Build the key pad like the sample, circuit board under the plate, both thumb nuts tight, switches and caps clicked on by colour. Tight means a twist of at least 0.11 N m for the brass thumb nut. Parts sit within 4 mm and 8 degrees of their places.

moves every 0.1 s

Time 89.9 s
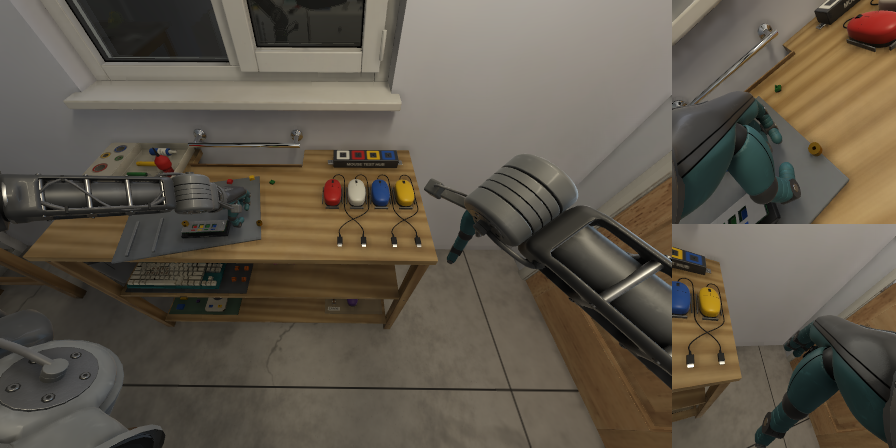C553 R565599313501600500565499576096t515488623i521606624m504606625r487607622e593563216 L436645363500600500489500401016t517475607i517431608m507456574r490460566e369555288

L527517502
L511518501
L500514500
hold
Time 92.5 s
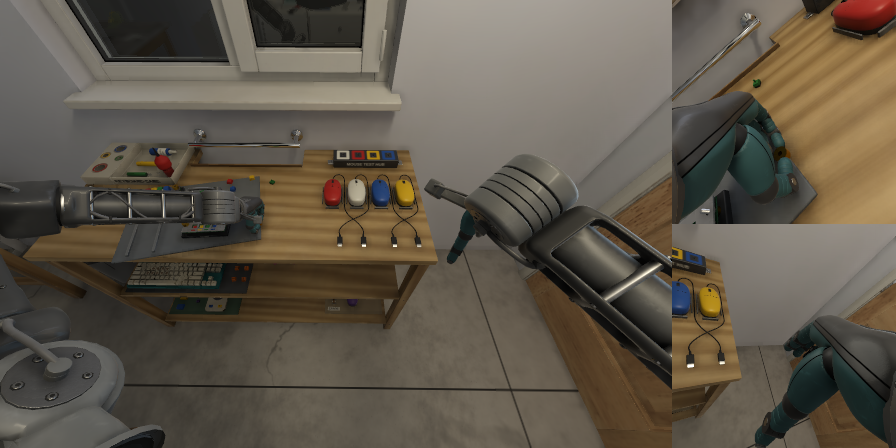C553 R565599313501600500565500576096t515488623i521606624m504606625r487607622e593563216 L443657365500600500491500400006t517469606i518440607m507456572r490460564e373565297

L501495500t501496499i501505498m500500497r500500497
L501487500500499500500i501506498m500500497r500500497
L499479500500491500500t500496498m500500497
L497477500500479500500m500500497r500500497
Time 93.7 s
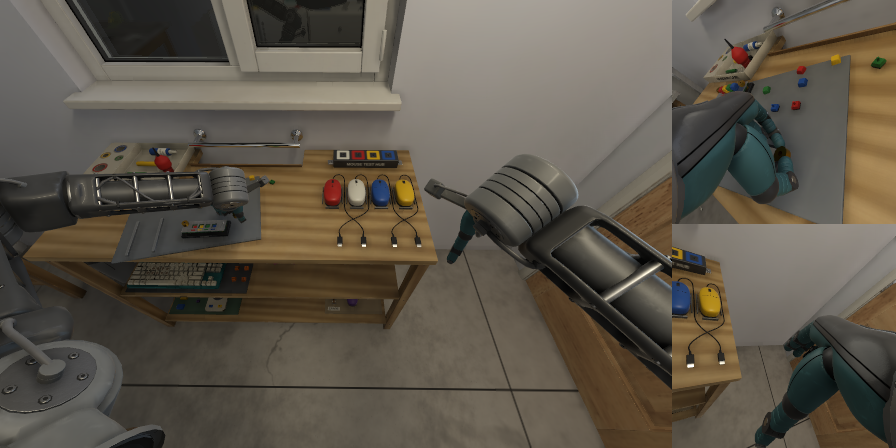C553 R565599313501600500565500576096t515488623i521606624m504606625r487607622e593563216 L428645363500600500578500437006t518468607i518440609m507455564r490458557e375568300

L475501497500465500500t499496498i501507496m500500499
L476501497499467501500t500498499i501505498
L481503497499471501500t500499499m500500501r500501501
L489506498500478500500i501504498m500501503r500501502
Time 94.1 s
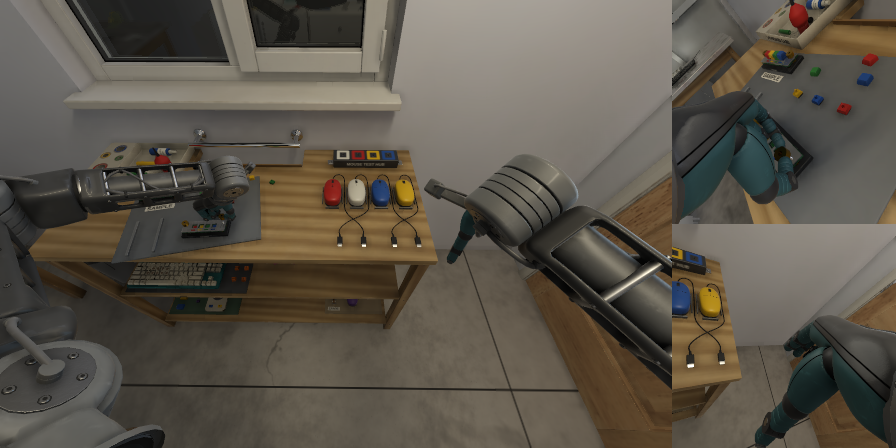C553 R565599313501600500565499576096t515488623i521606624m504606625r487607622e593563216 L419646361500600500598500478006t518468607i518440609m507455563r490457556e377571301

L495506499500487500500r500501502
Lr500500502
L500501500500498501500
Lt500498499
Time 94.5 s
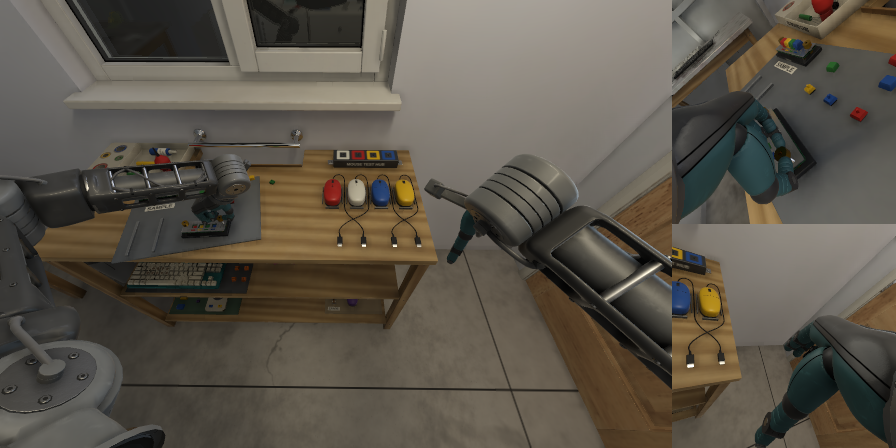C553 R565599313501600500565500576096t515488623i521606624m504606625r487607622e593563216 L418647361500600500600500490005t518468607i518440609m507456566r490458559e378572303

L500500500500500500500i501505497
Lr500500499
hold
hold
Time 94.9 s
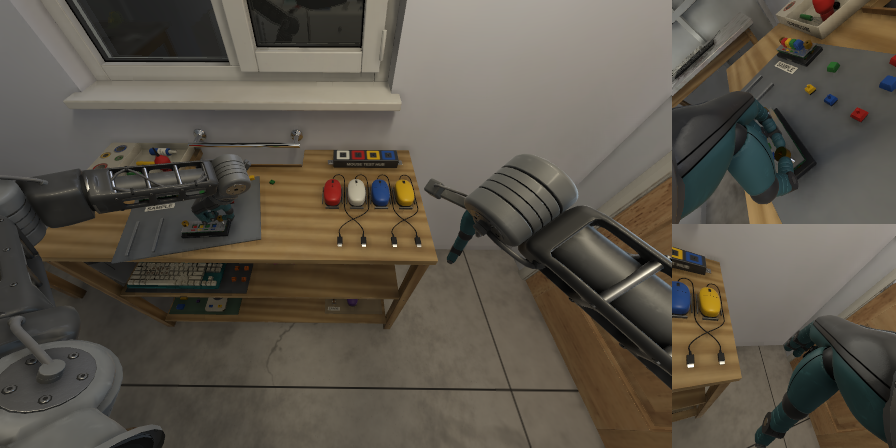C553 R565599313501600500565500576096t515488623i521606624m504606625r487607622e593563216 L418647361500600500600500490005t518468607i519440608m507456566r490458559e378572302

L500502500499500501500m500500499
L500503501497501502500
L500503501497501502500
L500503501497500502500
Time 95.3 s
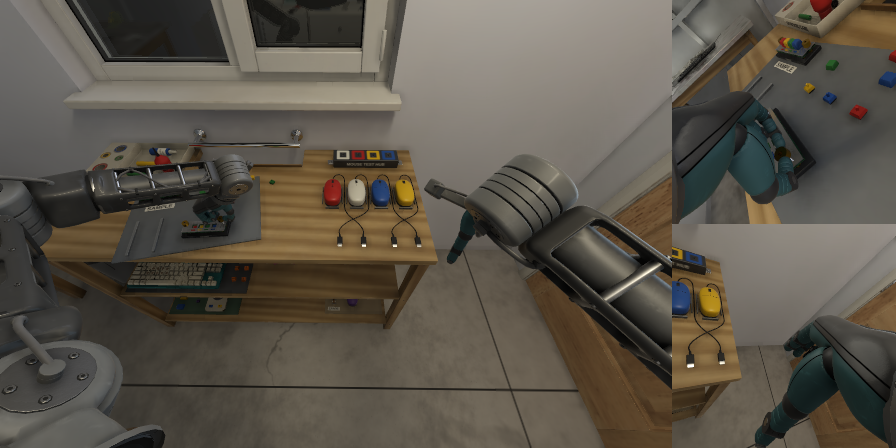C553 R565599313501600500565499576096t515488623i521606624m504606625r487607622e593563216 L418648361498600497599502490005t518468607i519440608m507456565r490458558e379574303

L499504500498500501500
L500504500
L499504500
L500504500
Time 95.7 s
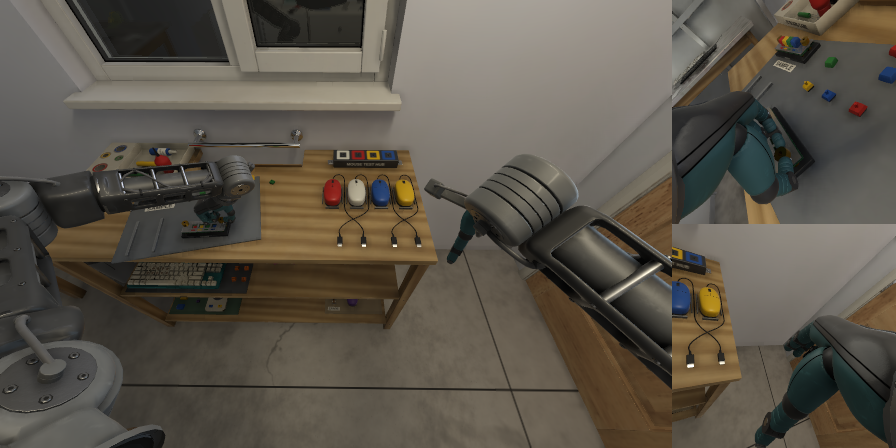C553 R565599313501600500565500576096t515488623i521606624m504606625r487607622e593563216 L418649361497600496599502489005t518468607i519440608m507456565r490458558e379575304

L500505500
L500504500
Lt500497498
L500500500m500499500r500500499
Li501506497m500499499
Lr500499499
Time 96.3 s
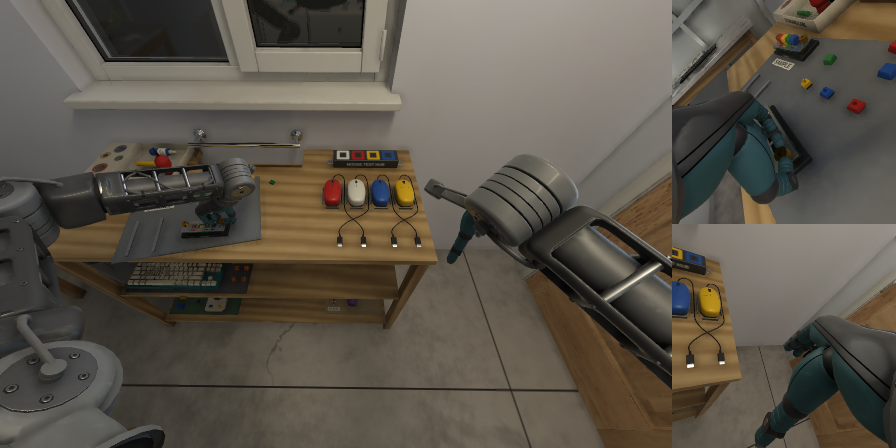C553 R565599313501600500565500576096t515488623i521606624m504606625r487607622e593563216 L418651361497600496599502489006t518468607i519440608m507455564r490458557e379575304

Lm500500499r500499499
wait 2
L499500501500524500500t499498498i500504498
L499500501501548499500m500500501r500501501
L498500500501562499500t500498499m500500502r500501502
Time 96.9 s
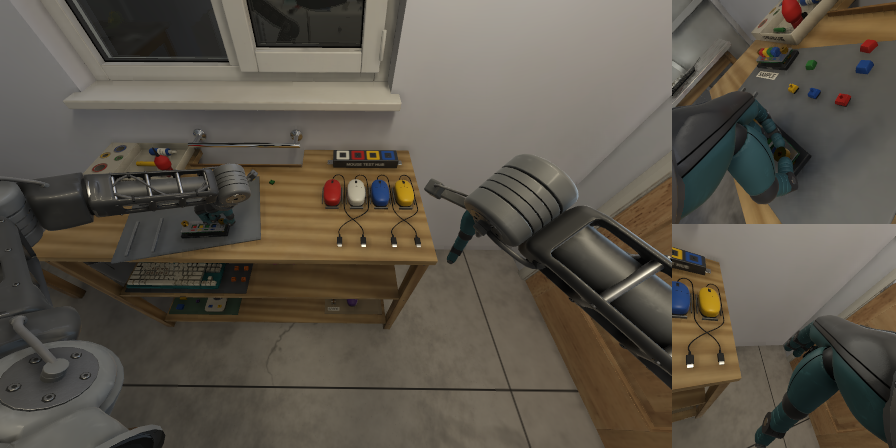C553 R565599313501600500565499576096t515488623i521606624m504606625r487607622e593563216 L418651361496600497592502461006t517468607i518440608m507455564r490457557e376570301

L499500500501562499500i501505498
L499500500500562499500t499497498i501506497m499500500r499500500
L499500500500561499500t499496498m500500499r500499499
L499500500500561499500t499495498i501507497m500500498r500499498
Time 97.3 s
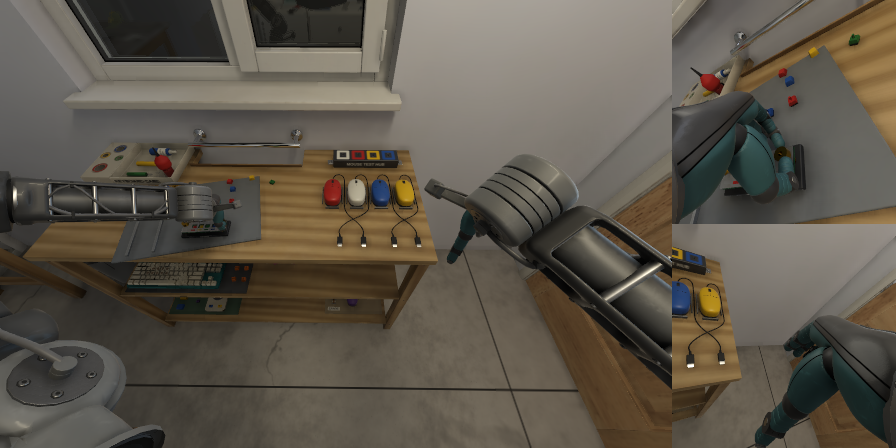C553 R565599313501600500565500576096t515488623i521606624m504606625r487607622e593563216 L418651362496600500532501405006t518469607i518440608m506455565r490458558e370553288

L499500499500558498500t499495497
L499500499500548498500
L499501499500536499500e511479502
L498501499500529500500i501508496
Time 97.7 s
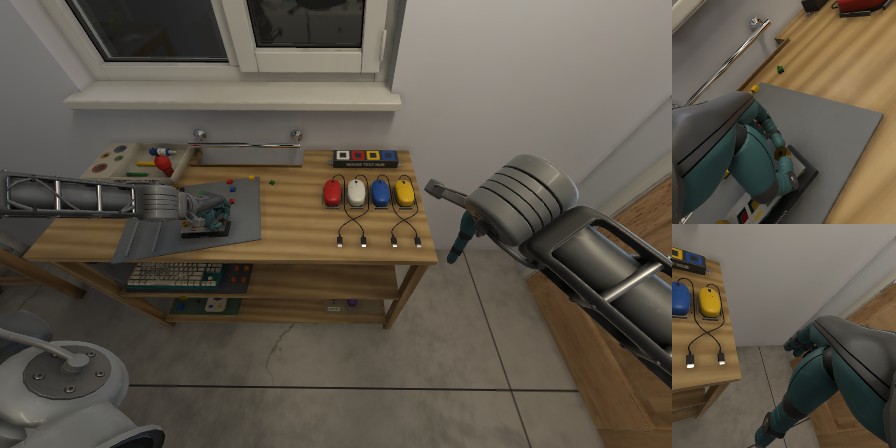C553 R565599314501600500565499576096t515488623i521606624m504606625r487607622e593563216 L418651362498600502466501406006t518468606i518440608m507455563r490457556e372542284

L498500500500526500500
L498500501500530499500e537472527
L499500500500541499500
L499500500499551500500
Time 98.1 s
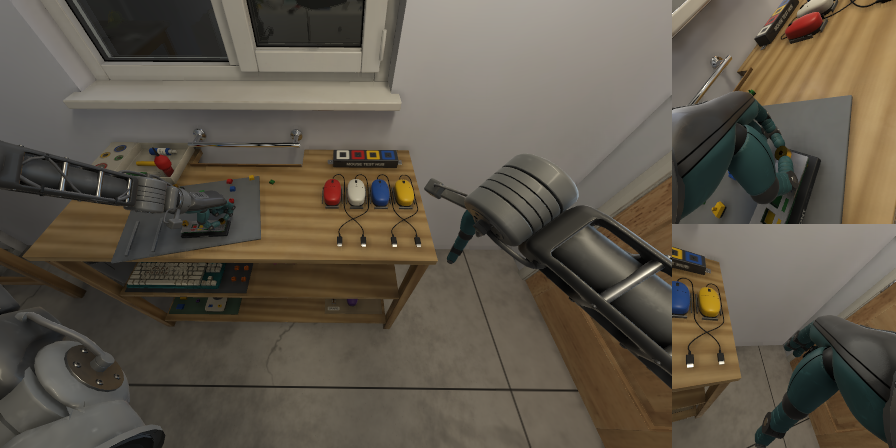C553 R565599313501600500565499576096t515488623i521606624m504606625r487607622e593563216 L418651362499600503429502430005t518468606i518440609m507455563r490457556e384532293

L499500499499557500500
L498500499499560500500
L498501499499561500500
L498501499499561501500
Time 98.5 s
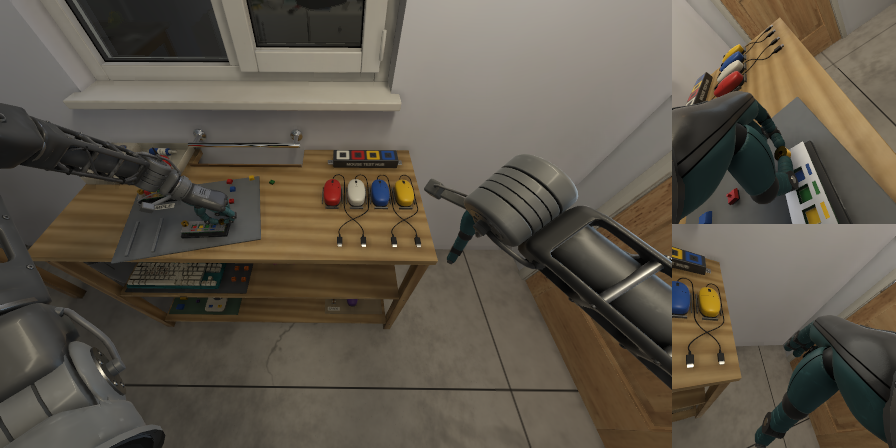C553 R565599313501600500565499576096t515488623i521606624m504606625r487607622e593563216 L419651362501600502400501503005t518468606i518440609m507455563r490457556e392538305

L498500499499561501500e517528526
L497500499499561501500
L497500500500561501500e528517523
L497500500500556501500
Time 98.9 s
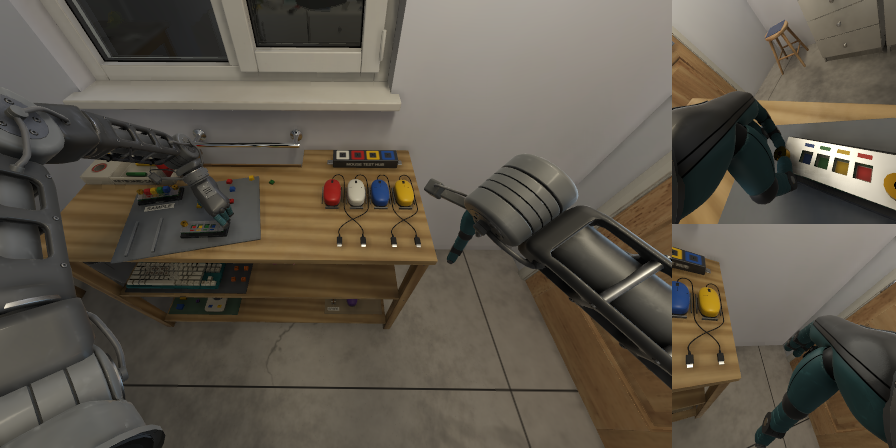C553 R565599313501600500565499576096t515488623i521606624m504606625r487607622e593563216 L419651361501600500436500577005t517468606i518439609m507455563r490457556e400548314

L498500500500535501500
L498500500500514501500t500496498i502509495m500499499
hold
hold
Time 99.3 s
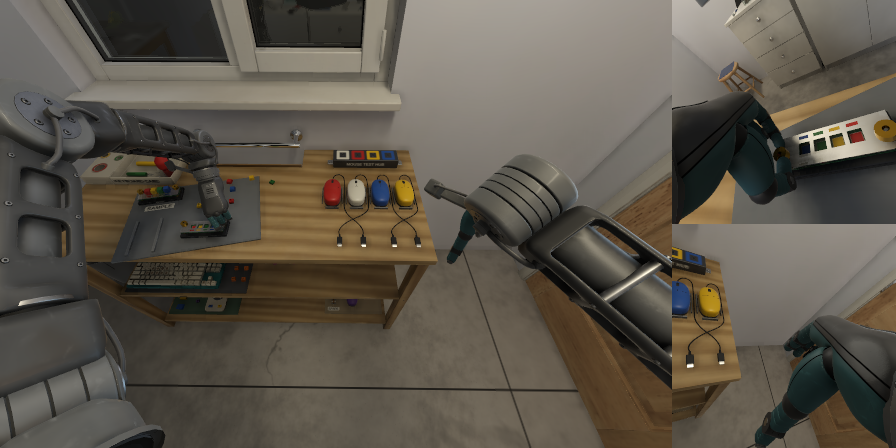C553 R565599313501600500565499576096t515488623i521606624m504606625r487607622e593563216 L418651361500600500464500593006t516468606i518440609m507455563r490457556e405549317

L499500500500500500500
hold
hold
hold
hold
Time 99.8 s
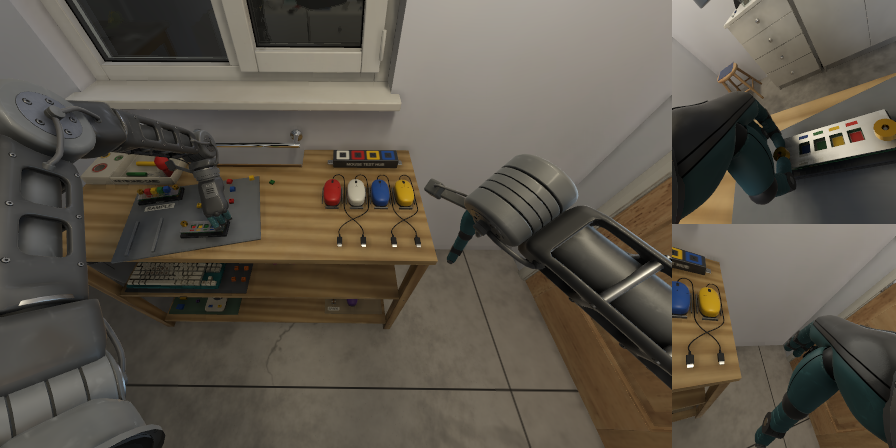C553 R565599313501600500565499576096t515488623i521606624m504606625r487607622e593563216 L418651361500600500464500593006t516468606i518440609m507454563r490457556e405549317

L499500500500487500500t501498499i501505497
L499500500500473500500t500499500i500501500
L500500501501457500500t500502500i500498500
L501501501501448500500t500504500i500496500
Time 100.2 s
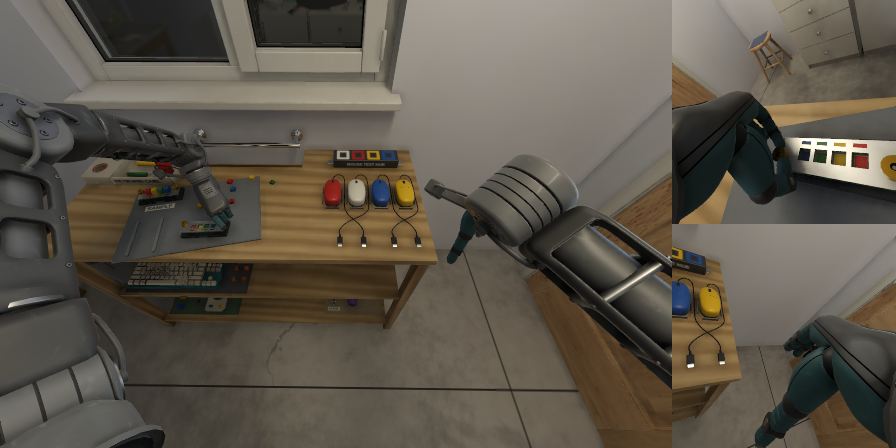C553 R565599313501600500565500576096t515488623i521606624m504606625r487607622e593563216 L418651361500600500430499572008t516469607i518438609m507454563r490457556e400548315

L502500501500442500500t500507500i499492499m500501502r500501502e477482479
L501500500499441500500t501504500i499494499m500501505r500501505
L500499501500441500500i499497500m500500506r500502506
L500500501500442500500m500500506r500502506e490474477
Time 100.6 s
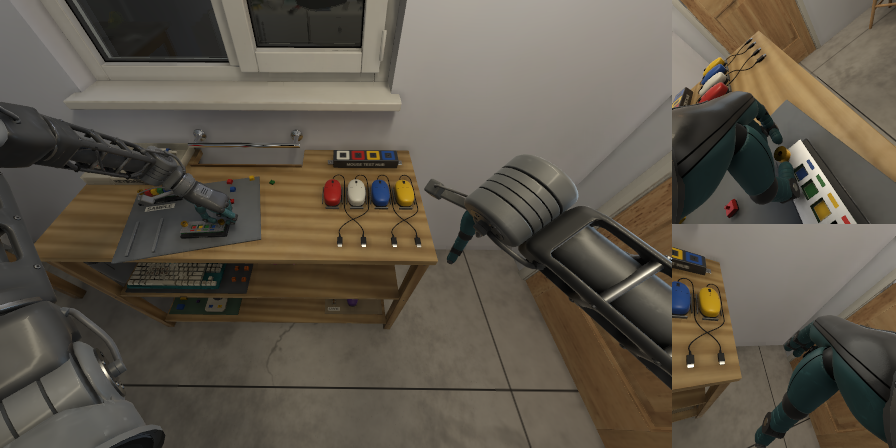C553 R565600313501600500565500576096t515488623i521606624m504606625r487607622e593563216 L418651362500600500400500499016t517474607i517432608m507455568r490459562e392540306

L500500501500442500500i500501500m500500505r500501504
L500500501500443500500m500501505r500500503
L500500500501450500500r500500502
L499500500501457500500
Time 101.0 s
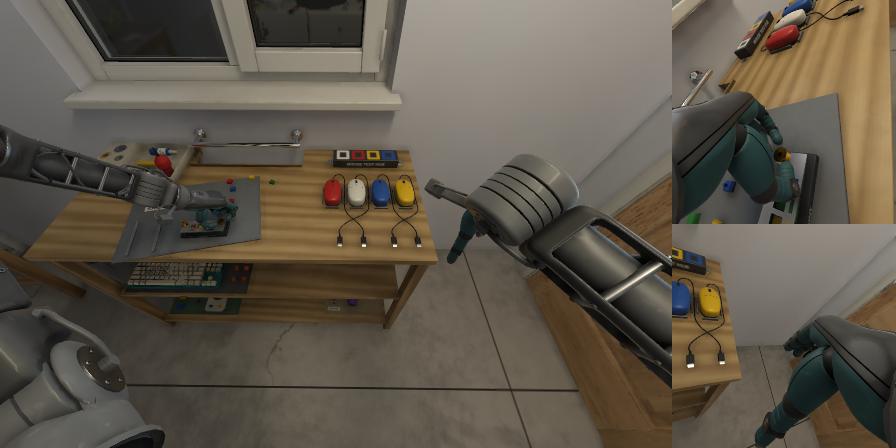C552 R560597316501600500565500576096t515488623i521606624m504606625r487607622e589561218 L414649365500600500427500432015t517474607i517433608m507456574r490460566e383530299

L499500501500461501500
L500501500499463501500
L501501499500465501500e468526479
L501500499500465500500e476524486
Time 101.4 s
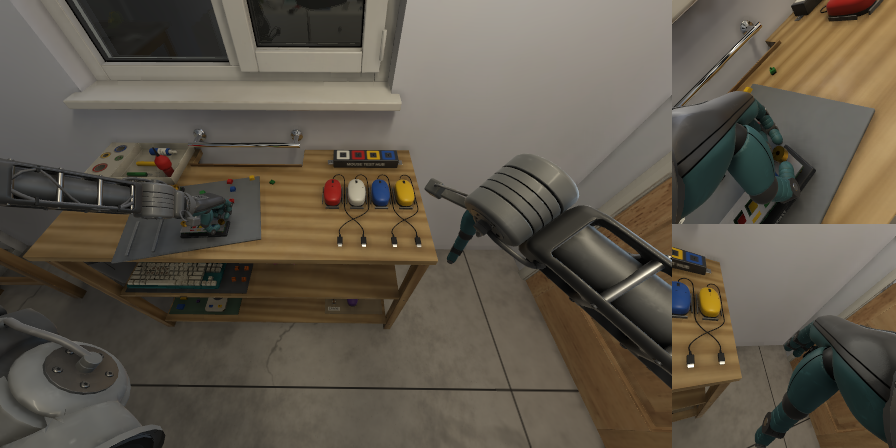C552 R560597316501600500565500576096t515488623i521606624m504606625r487607622e589561218 L414649364500600499464499407015t517474607i517433608m507456574r490460566e371536290

L500499501501459501500
L499500502500450501500e492525506
L500500501500444501500
L499500500500442501500
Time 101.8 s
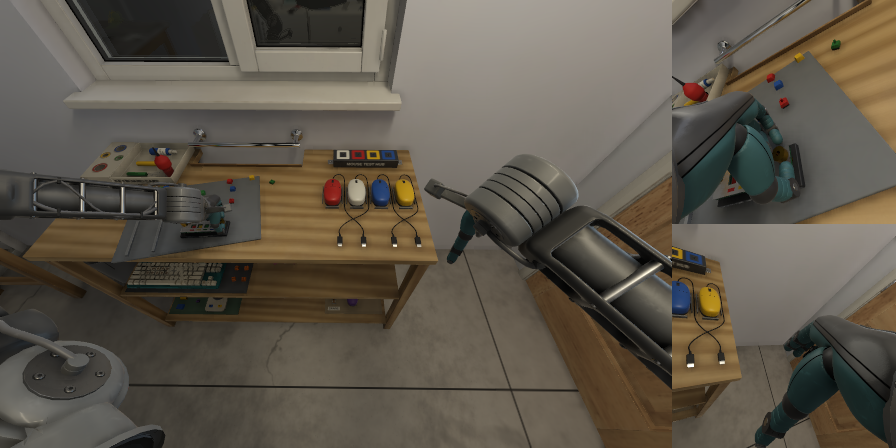C552 R560597316501600500565500576096t515488623i521606624m504606625r487607622e589561218 L414649364501600500537500407015t517474607i517433608m507456574r490460566e367545291

L500499500500442501500
L500499500500441501500
L500500500499441501500
L500501500499442501500
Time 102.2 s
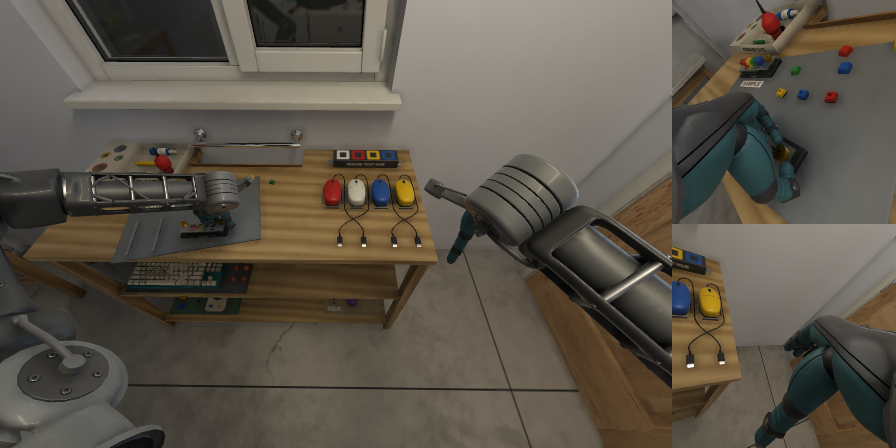C552 R560597316501600500565499576096t515488623i521606624m504606625r487607622e589561218 L414649364501600500593499462015t517474607i517433608m507456574r490460566e370562302

L500500500499458501500
L500500500499479501500
hold
hold
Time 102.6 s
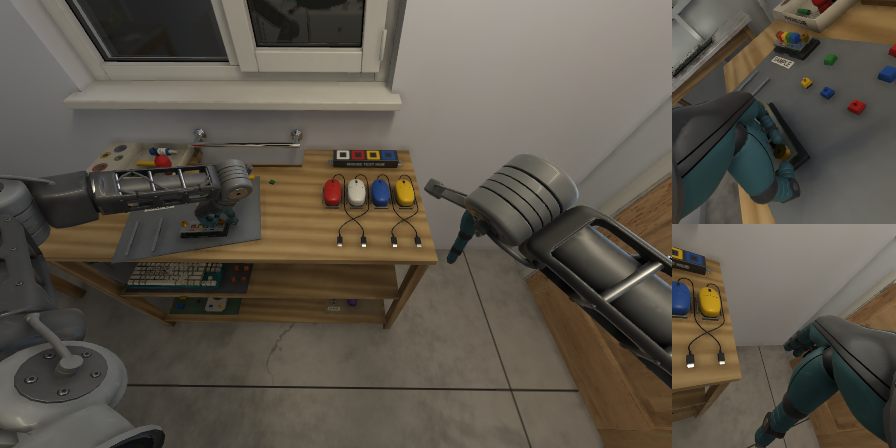C552 R560597316501600500565499576096t515488623i521606624m504606625r487607622e589561218 L414649364500600500599500490015t517474607i517433608m507456574r490460566e374571307

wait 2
L498501500t500498500i500503500
L497501500t501495500i501505500
Li501505500
L498500500i500505500
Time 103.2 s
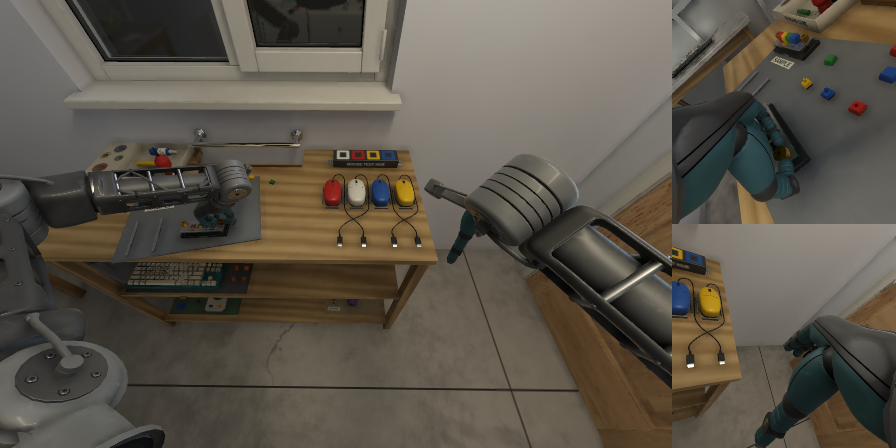C552 R560597316501600500565500576096t515488623i521606624m504606625r487607622e589561218 L413649364500600500599500490009t518470607i518437608m507456574r490460566e374570306

Lt500498500i500505500
Lt500503500i501505500
hold
L500500500500504500500t500498498i500502498
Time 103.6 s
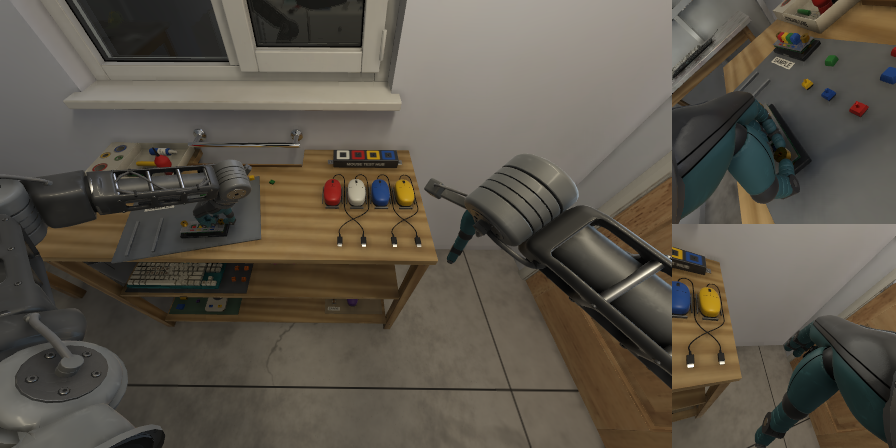C552 R560597316501600500565500576096t515488623i521606624m504606625r487607622e589561218 L413649364500600500599500490008t518472607i519441609m507456574r490460566e374570306

L500500501500524500500t500494498i500504497m500500497r500500497
L500500501501546500500t500493498i501505497
L499500501501559500500i501506497m500500497r500500497
L499500501500562500500m500500497r500500497
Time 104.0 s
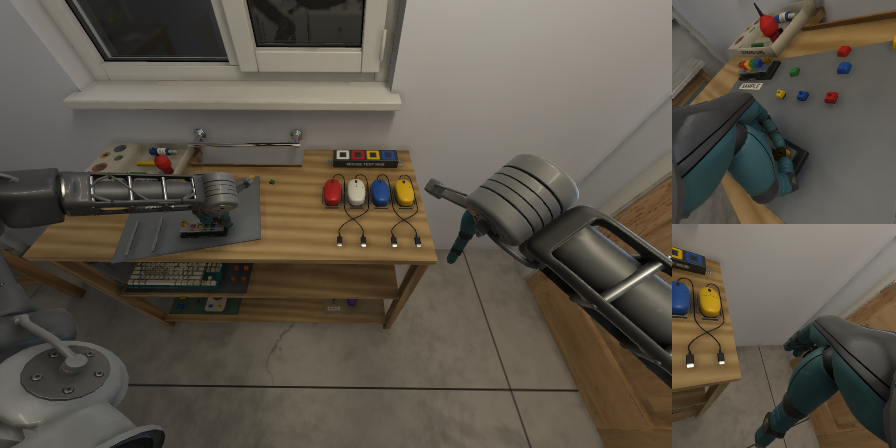C552 R560597316501600500565500576096t515488623i521606624m504606625r487607622e588561218 L413649365500600500582500442005t518469606i518441608m507456571r490460563e370559300

L499500501500562500500m500500497
L499500501500562500500m500500497r500500497
L500500501500562499500
L500500501500561499500m500500497r500499497
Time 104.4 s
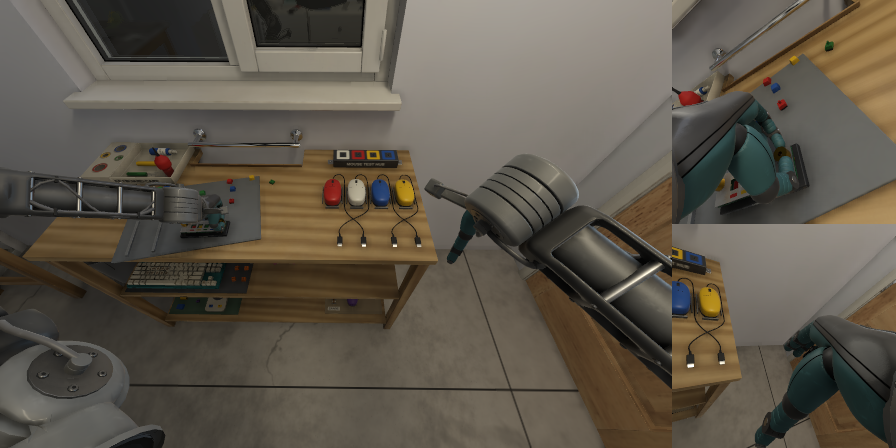C552 R560597316501600500565500576096t515488623i521606624m504606625r487607622e589561218 L413649365499600500510500401005t518468607i518441608m507456567r490460560e368542290

L499500500500555499500
L499500501501549500500m500500497r500499498
L499500501501548500500
L499500501500553499500m500499498r500499499e532488529
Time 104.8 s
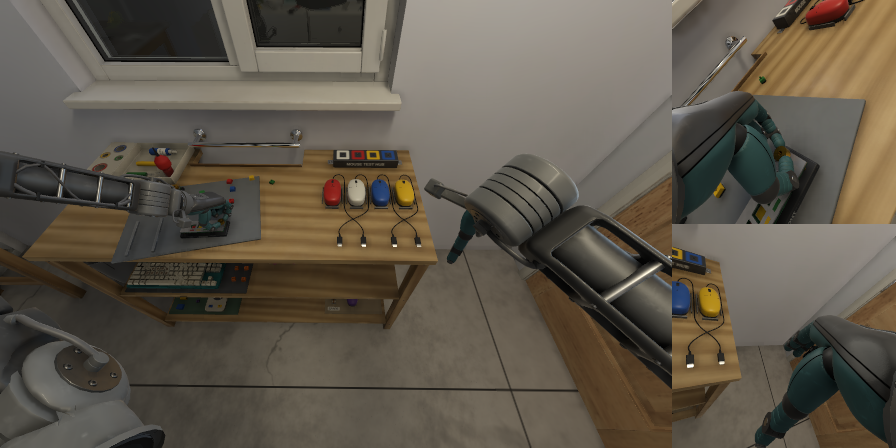C552 R560597316501600500565499576096t515488623i521606624m504606625r487607622e588561218 L413649365499600501442500418005t519468606i518441608m507456564r490458557e376532294

L500500501500559500500
L500500500499561500500
L500500500500561500500
L499500500499561500500
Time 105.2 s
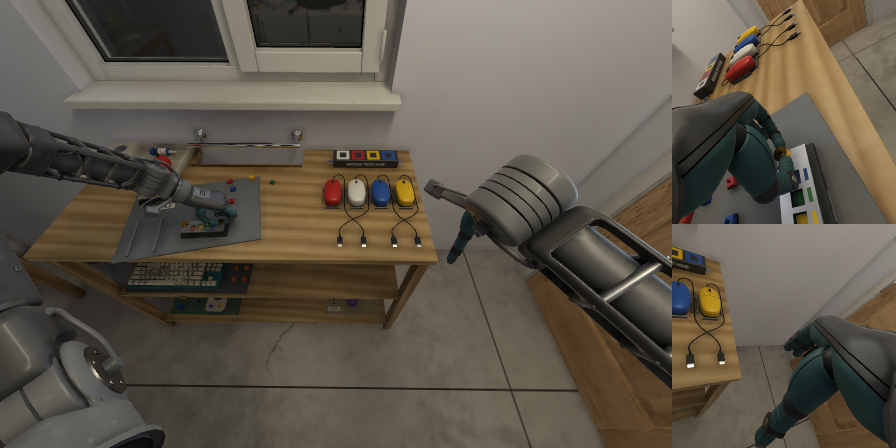C553 R565599313501600500565499576096t515488623i521606624m504606625r487607622e593563216 L418651362500600501401500486005t519468607i518441608m507455563r490458556e389538302

L499500499500561500500e511530525
L499500499500561500500
L498500499500561500500e519524523
L497499500500561501500
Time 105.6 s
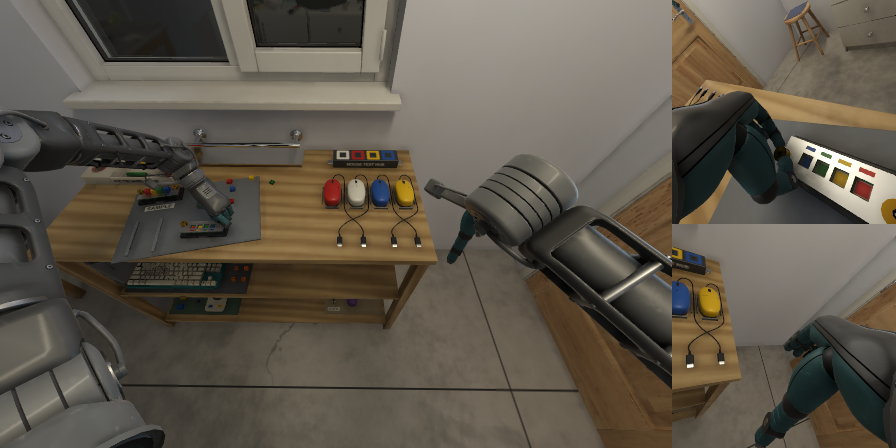C552 R560597316501600500565499576096t515488623i521606624m504606625r487607622e588561218 L414649364500600501424500565005t518468607i518440608m507455563r490458556e389547314

L498499500500552501500
L498499500500530501500
L499499500500510500500
L499500500500501500500
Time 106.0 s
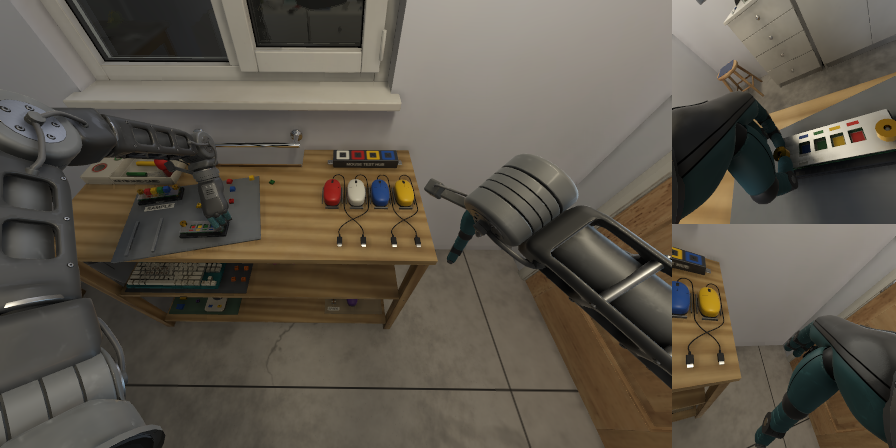C553 R565599313501600500565499576096t515488623i521606624m504606625r487607622e593563216 L418651361500600501463499593005t518468607i518441608m507455563r490458556e400551316

hold
hold
L499499500500487500500t499497498i501505497r500499499
L500500500500474500500t500499499i501502499
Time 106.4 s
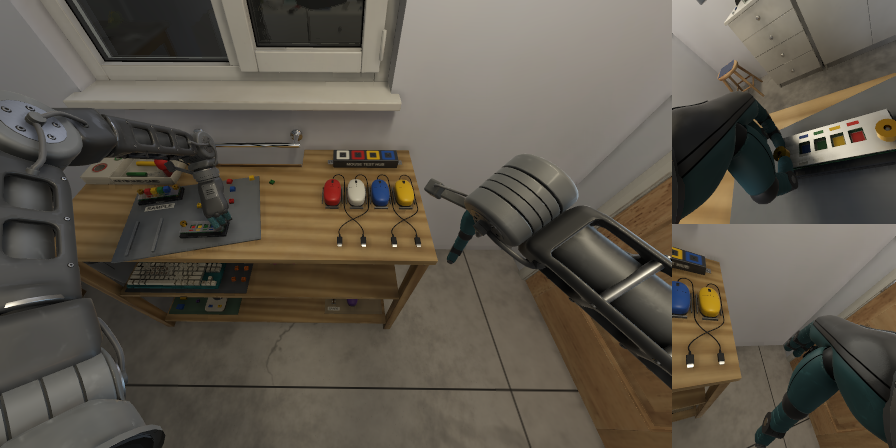C553 R565599313501600500565499576096t515488623i521606624m504606625r487607622e593563216 L418651361500600500459500591005t517468607i518440608m507455563r490457556e400551315

L500500501500459500500t500501500i500499500r500501500e480494486
L501500501500449500500t501503501i500497500r500501501
L501500501500443500500t501505501i499496500
L501500501500442499500t500507500i499493500m500501504r500501504
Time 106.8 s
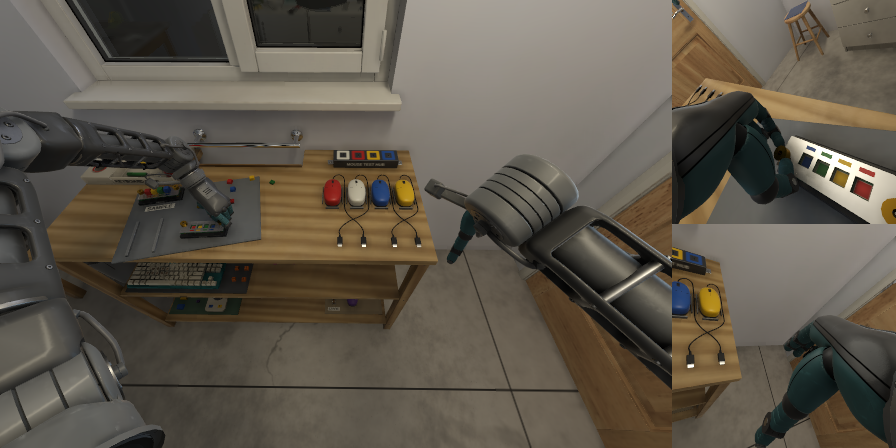C553 R565599313501600500565500576096t515488623i521606624m504606625r487607622e593563216 L418651361499600500412499548010t518471607i518437608m507455563r490458556e391547309

L500500501500442499500t499505499m500501506r500501505e490471478
L499500501500442500500t500501499i500497499m500500506r500502506
L498500501500442500500m500500506r500501505
L499500501500442500500t500498500m500500505r500500504
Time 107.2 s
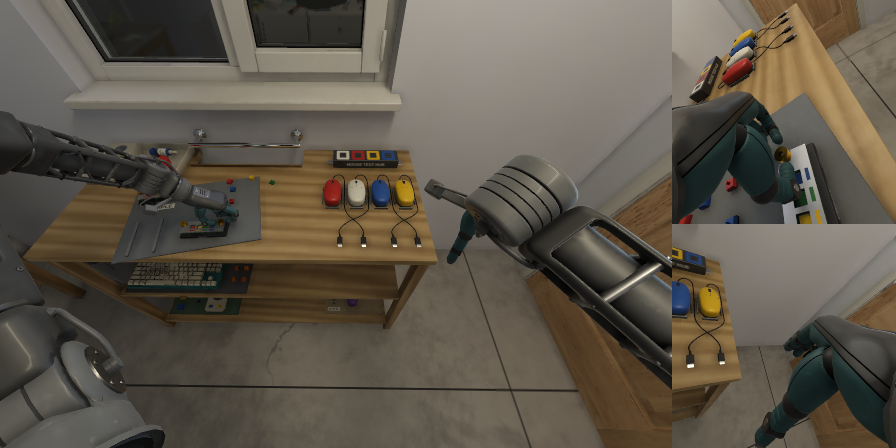C553 R565600313501600500565500576096t515488623i521606624m504606625r487607622e593563216 L418651362500600500405500470016t517475606i517432607m507456570r490460563e388536300

L499500501501442500500
L499500501500442501500m500500502
L499501499500443501500e466516471
L499501499500444501500
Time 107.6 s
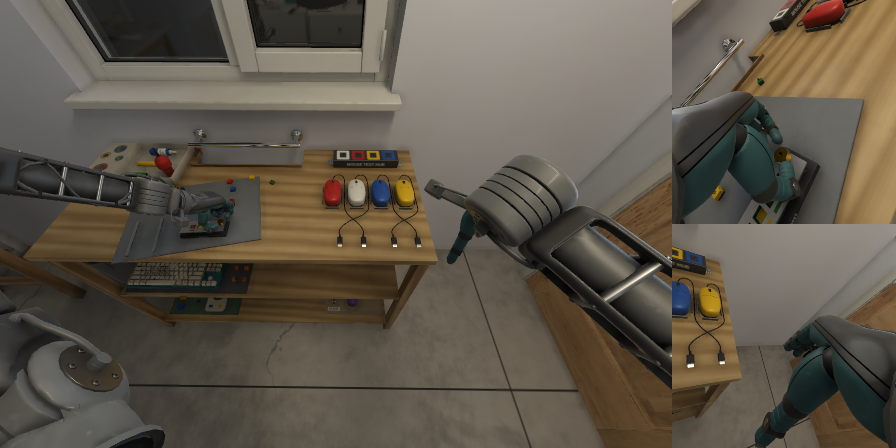C553 R565600313501600500565500576096t515488623i521606624m504606625r487607622e593563216 L417652362500600500456500410014t517473607i518432607m507456574r490459565e378535289

L500500501501444500500
L499499501500443501500e489529505
L499499501500442501500
L499499501500442501500
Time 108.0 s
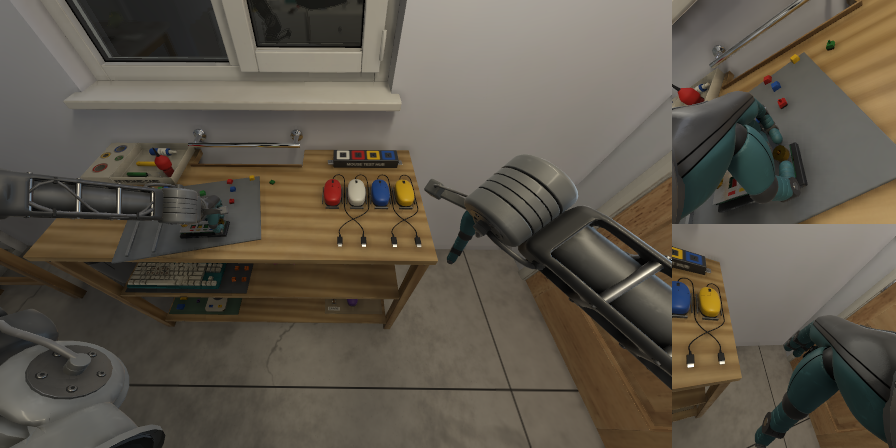C553 R565600313501600500565500576096t515488623i521606624m504606625r487607622e593563216 L417651361501600500522500403014t517473607i518432607m507456574r490459565e372547289

L500500501501442501500
L499500501500442501500
L500500501500442501500
L500499502500444501500
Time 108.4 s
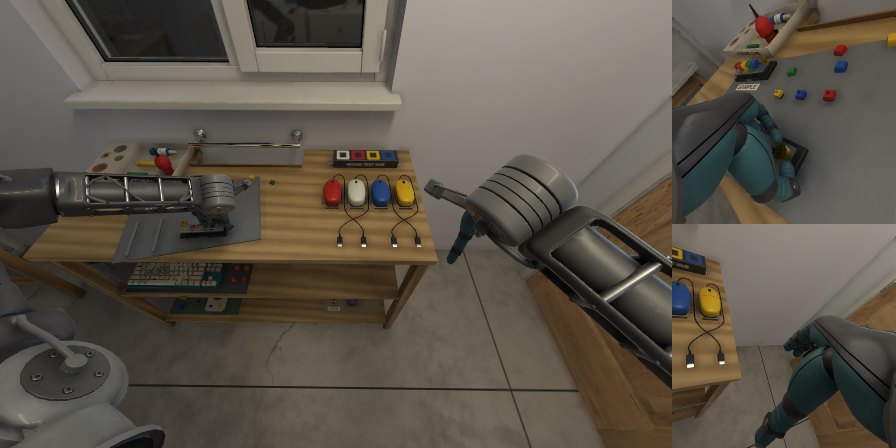C553 R565600313501600500565499576096t515488623i521606624m504606625r487607622e593563216 L417651361501600500586499448014t517473607i518432607m507456574r490459565e375564299

L500500501500462501500
L500500501499483501500
hold
hold
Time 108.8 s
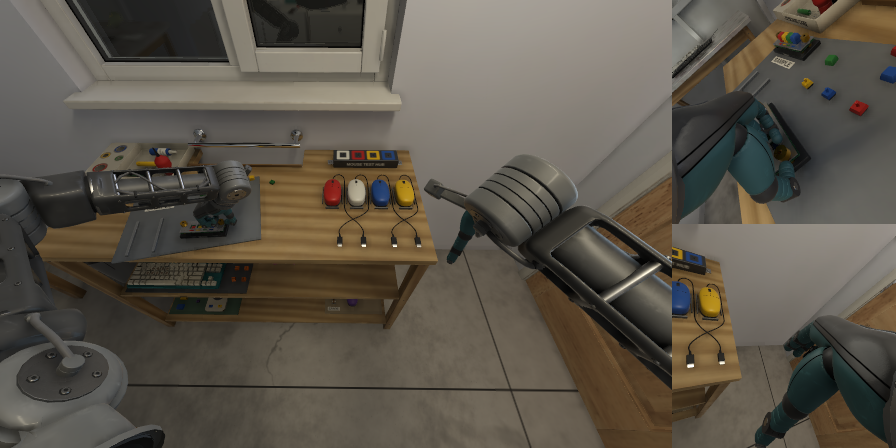C553 R565599313501600500565499576096t515488623i521606624m504606625r487607622e593563216 L417651361500600500599500490014t517473607i518432607m507456574r490459565e378572303

hold
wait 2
L499501501
hold
hold
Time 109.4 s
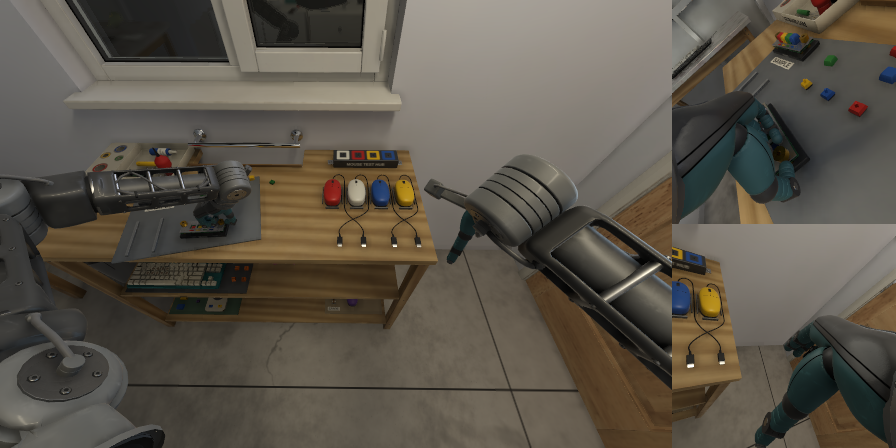C553 R565600313501600500565500576096t515488623i521606624m504606625r487607622e593563216 L417652361500600500599500490014t517473607i518432607m507456574r490459565e378572303

hold
Lt500496500i500505501
L499499500
Li500505500
Lt500498500i501506500
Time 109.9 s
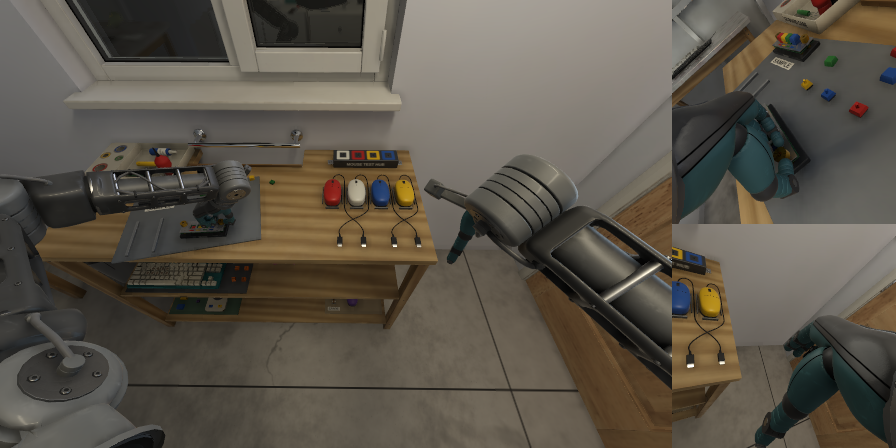C553 R565600313501600500565500576096t515488623i521606624m504606625r487607622e593563216 L417651361500600500599500490008t517470607i518437608m507456574r490459565e378572303

Lt500503500i501506500
Li501505500
Lt500500499i500501499
Lt500496498i500503497m500500499r500500499
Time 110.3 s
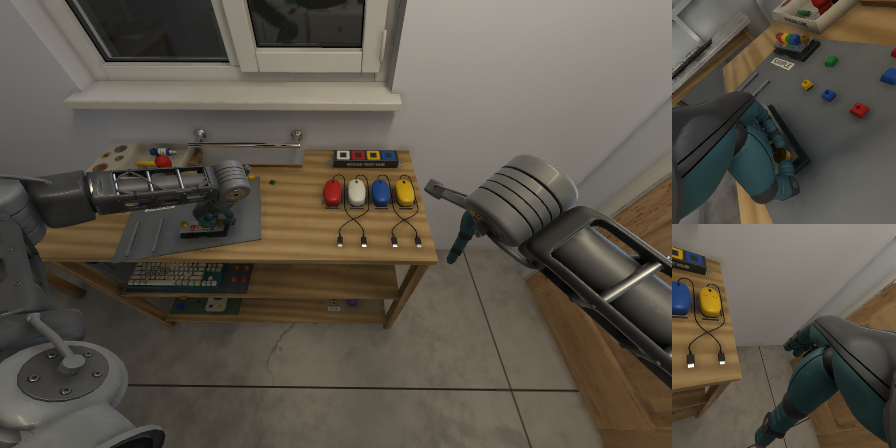C553 R565600313501600500565500576096t515488623i521606624m504606625r487607622e593563216 L417651361500600500599500490008t517471606i518441608m507456574r490459565e378572303

Lt501493498i501505497m500500497r500500497
Lt501494498i501505497
Lt500494498i501507497m500500497r500500497
Lt500495498m500500497r500500497
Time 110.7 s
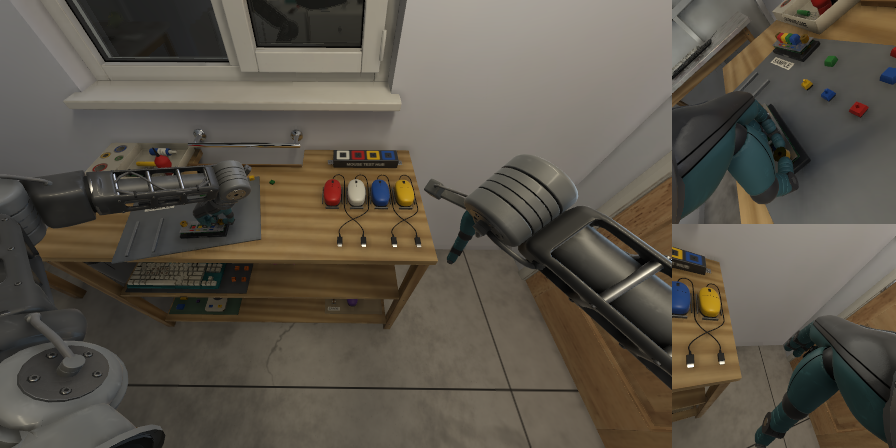C553 R565600313501600500565500576096t515488623i521606624m504606625r487607622e593563216 L417651361500600500599500489005t518468606i518441608m507456570r490459562e378572303

Lm500500497
Lm500500497r500499497
hold
Lm500500497r500499497
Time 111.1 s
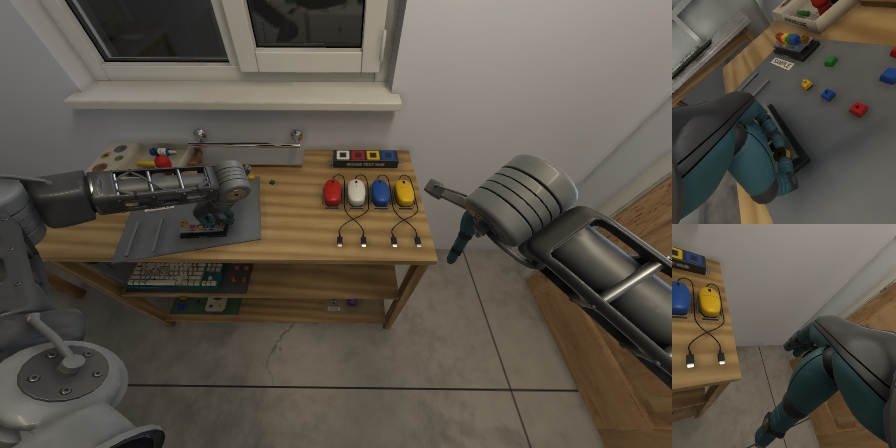C553 R565600313501600500565500576096t515488623i521606624m504606625r487607622e593563216 L417651361500600500599500489005t518468607i518441608m507456567r490458558e378572303

L499500500500510500500
L499500501501533500500m500500497r500499498
L499501501501553500500
L499500501500561500500
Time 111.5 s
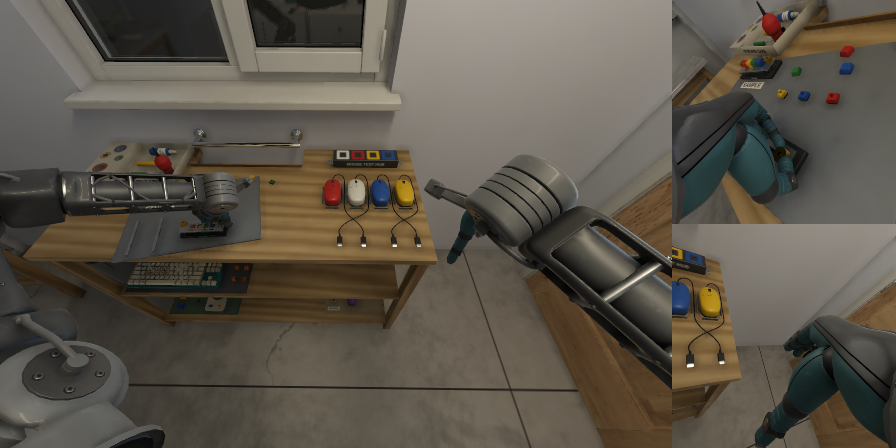C553 R565600313501600500565500576096t515488623i521606624m504606625r487607622e593563216 L417651361500600501583501444005t518468607i518441608m507456564r490457556e375563299

L499500501500562500500m500499499
L499500501500562500500
L499500501500562500500
L499500501500561500500
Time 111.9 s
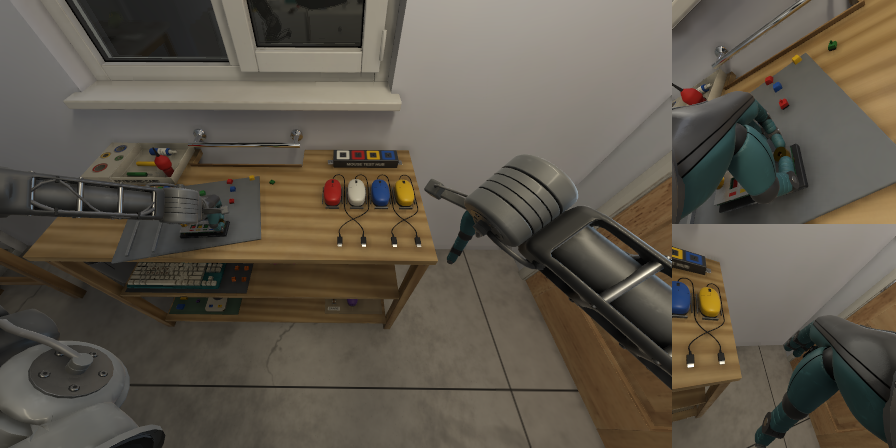C553 R565600313501600500565500576096t515488623i521606624m504606625r487607622e593563216 L417651362499600500513500401005t519468607i518441608m507455563r490457556e372545288

L499500501500561499500
L499500501501560499500
L499500502501559500500
L500500502501560500500e532488530
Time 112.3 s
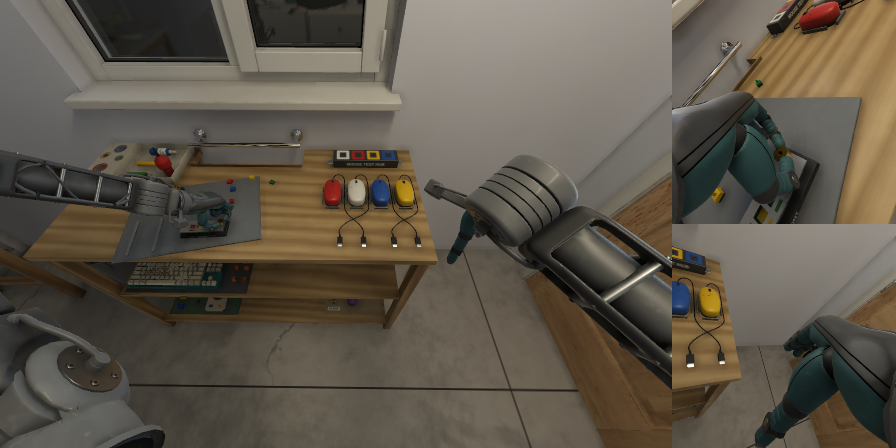C553 R565600313501600500565500576096t515488623i521606624m504606625r487607622e593563216 L417651362500600501437500423005t519468607i518441608m507455563r490457556e380534290

L500500501500561500500
L500500500500562500500
L500500500500562500500
L500500500500561500500
